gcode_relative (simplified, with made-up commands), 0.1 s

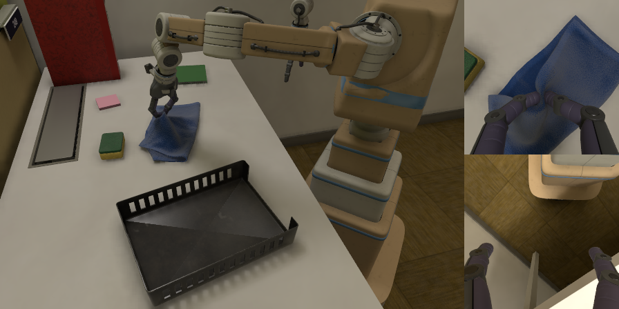R 335 -154 73, 0 0 -100, 0 100 0, 126, tips 0 -74 146, 0 74 147. L 575 341 77, 30 -10 -95, -23 -97 3, 2, tips 0 10 143, 0 -8 144. Camera -76 1031 672, 39 -67 -64, -86 -50 0

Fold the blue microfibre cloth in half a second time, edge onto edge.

T2 G91 G1 X3.4 Y2.0 Z-5.9 A0.0 B0.0 C0.0 S0.0
